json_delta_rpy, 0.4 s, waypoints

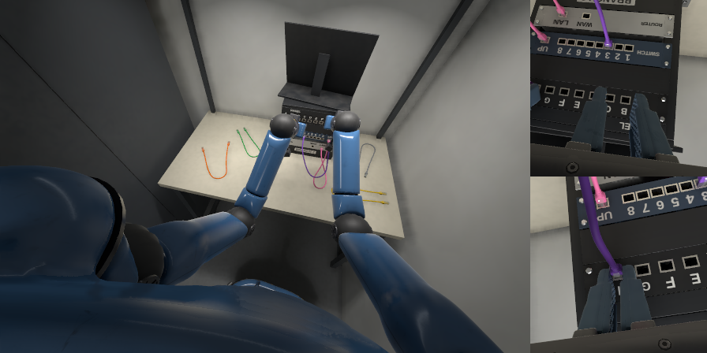R 796 -50 235, 78 6 -62, -8 100 0, 11. L 711 94 245, 78 -8 -61, 10 99 0, 27. Base. Camera 100 23 742, 56 19 -81, 32 -95 0

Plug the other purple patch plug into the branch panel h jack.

{"right": {"position": {"x": -2.9, "y": 0.1, "z": 1.0}, "rotation": {"roll": 1.6, "pitch": -18.9, "yaw": -0.3}, "grip": 0.05}, "left": {"position": {"x": -0.3, "y": 0.2, "z": 0.4}}, "base": {"forward": -0.1, "left": 0.0, "turn_left": 0.0}}
